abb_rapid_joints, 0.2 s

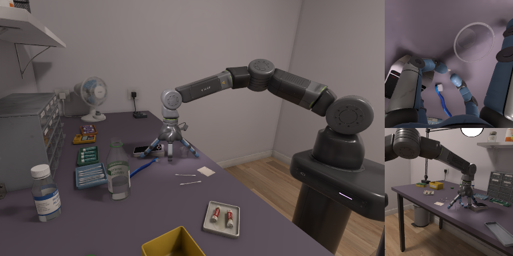R joints -109 -69 -120 71 122 -71 100, 493 -382 3, 0 0 -100, 37 93 0, 14, tips 0 -15 133, 115 0 129, 0 15 132, -113 0 131. Camera 765 281 375, -47 -83 -31, -88 48 5
MoveAbsJ [-109.5,-68.7,-120.5,70.6,121.9,-70.8,100.3], vmax, fine, tool0;
g_MoveTo 14.3;
Set_thumb [0.0,-15.2,132.9];
Set_index [114.7,0.0,129.0];
Set_middle [0.2,15.1,132.5];
Set_ring [-112.6,0.0,131.0];

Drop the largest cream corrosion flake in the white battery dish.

MoveAbsJ [-109.6,-69.2,-120.7,70.7,121.5,-70.3,100.5], vmax, fine, tool0;
g_MoveTo 14.7;
Set_thumb [0.0,-15.7,133.0];
Set_index [113.8,0.0,129.3];
Set_middle [0.2,15.3,132.4];
Set_ring [-115.5,0.0,128.3];
